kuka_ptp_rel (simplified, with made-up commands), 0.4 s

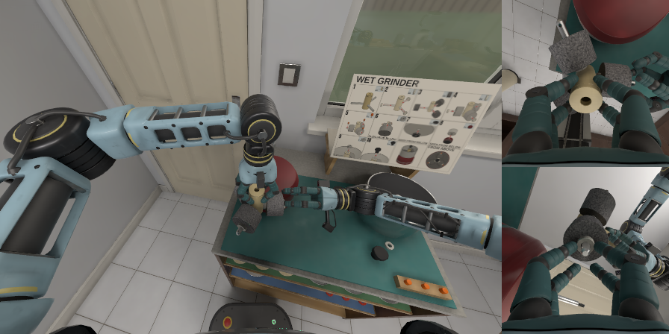R joints 66 71 -100 108 6 51 23, 403 -111 1026, 6 100 -1, -50 4 86, 22, tips 19 -18 131, 19 20 131, -19 14 130, -19 -15 130. L joints 99 16 -88 102 -81 93 3, 387 -19 1070, -1 0 -100, 11 -99 0, 18, tips 19 18 130, 19 -17 130, -19 -16 130, -19 16 130. Torso joints 745. Base. Camera 136 -3 1445, 68 -1 -73, -1 -100 0

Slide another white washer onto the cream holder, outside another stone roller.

R: PTP_REL {A1 -0.13, A2 -0.09, A3 -0.03, A4 -0.13, A5 0.03, A6 0.04, A7 -0.16}
R: GRIP(31.0)
R: SET_thumb({thumb_x 0.0, thumb_y -7.5, thumb_z 0.4})
R: SET_index({index_x 0.0, index_y 7.7, index_z 1.1})
R: SET_middle({middle_x 0.0, middle_y 6.2, middle_z 0.1})
R: SET_ring({ring_x 0.0, ring_y -5.1, ring_z 0.0})
L: GRIP(3.1)
